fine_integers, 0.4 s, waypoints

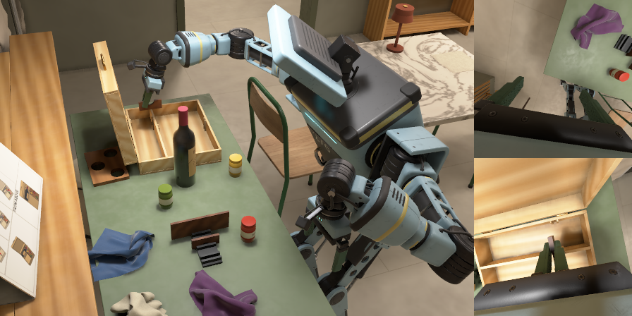R 532 -598 133, 33 -3 -94, -14 -99 -1, 7. L 400 381 283, 0 0 -100, 0 -100 0, 110. Base. Camera 958 1020 1192, -35 -70 -62, -90 43 3
53167,-59766,13256,30799,-2152,5286,732,40037,38098,28338,31390,4,29,11000,0,0,0

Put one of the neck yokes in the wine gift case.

55577,-62075,12455,30677,-2262,5490,0,40028,38106,28379,31419,28,-8,11000,0,1,-1
